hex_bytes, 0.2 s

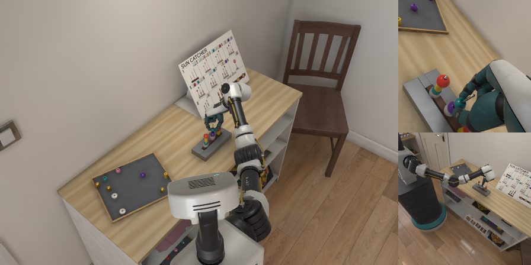R 65 1151 1140, -2 99 -14, -98 0 19, 7, tips 16 32 124, 16 62 126, 7 45 63, -10 43 55, -22 42 51. Base. Camera 2063, 0 72 70, 100 0 0

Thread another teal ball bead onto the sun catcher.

7F480682A800800800F0A7FF79880E7FD87581A800800800800800800800800800800800800
